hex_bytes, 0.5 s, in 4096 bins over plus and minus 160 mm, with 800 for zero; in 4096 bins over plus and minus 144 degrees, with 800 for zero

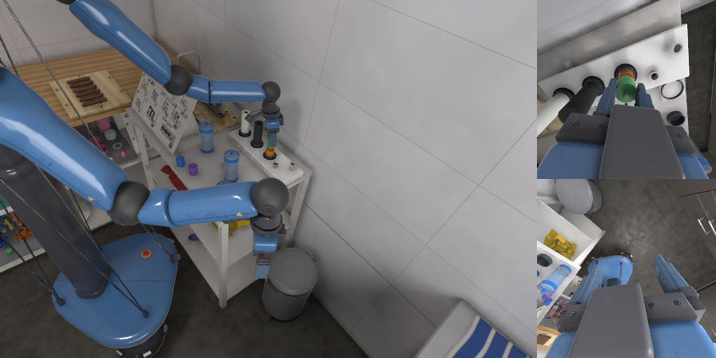R 53 691 400, 0 100 0, 4 0 -100, 94. L 100 814 1002, 14 99 2, 15 0 -99, 35. Base. Camera 931, 8 72 69, 99 -11 0

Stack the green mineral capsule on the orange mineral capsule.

8008008008008008000007F0803888800800800BE9800800800
